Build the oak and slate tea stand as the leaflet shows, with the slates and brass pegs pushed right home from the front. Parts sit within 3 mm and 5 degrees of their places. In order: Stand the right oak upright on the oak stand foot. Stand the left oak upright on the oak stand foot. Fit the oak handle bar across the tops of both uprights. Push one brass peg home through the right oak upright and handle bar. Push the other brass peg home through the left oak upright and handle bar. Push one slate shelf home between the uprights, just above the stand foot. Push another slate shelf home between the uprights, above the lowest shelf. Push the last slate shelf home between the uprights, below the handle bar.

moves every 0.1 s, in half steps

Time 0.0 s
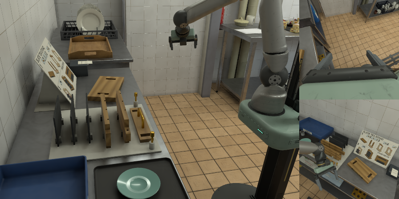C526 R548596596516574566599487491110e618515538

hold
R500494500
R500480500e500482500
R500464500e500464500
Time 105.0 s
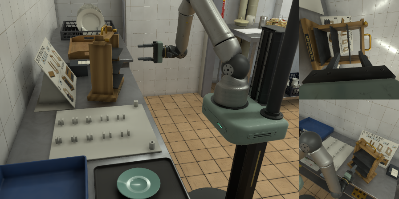C526 R487605601401501485499400500060e552524569

hold
hold
hold
hold
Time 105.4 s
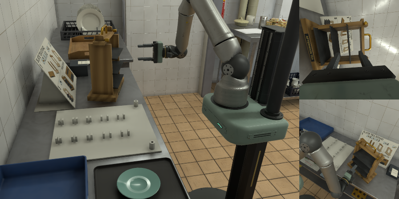C526 R487605601401501485499400500060e552524569

done
